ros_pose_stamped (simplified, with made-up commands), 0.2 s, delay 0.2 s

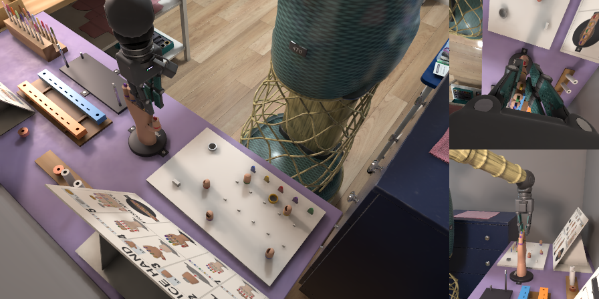R 651 -118 1029, 0 0 -100, 100 1 0, 17. Camera 952 375 1628, -44 -37 -82, -67 74 2
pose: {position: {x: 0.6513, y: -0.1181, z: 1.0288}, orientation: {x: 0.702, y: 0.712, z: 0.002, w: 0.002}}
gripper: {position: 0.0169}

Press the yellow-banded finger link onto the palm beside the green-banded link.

pose: {position: {x: 0.6513, y: -0.1182, z: 1.0286}, orientation: {x: 0.702, y: 0.712, z: 0.002, w: 0.001}}
gripper: {position: 0.0344}
